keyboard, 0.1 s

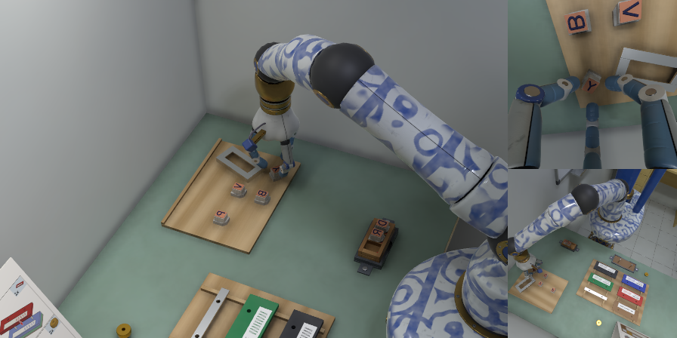R -9 1203 1222, -1 100 -2, -43 1 90, 37, tips 0 -26 147, 23 13 147, -23 13 147. Base. Camera 1247, -3 71 71, 100 5 0

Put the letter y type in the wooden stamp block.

> f3 x13 thumb 0 -7 0 index 5 4 -1 middle -5 4 -1
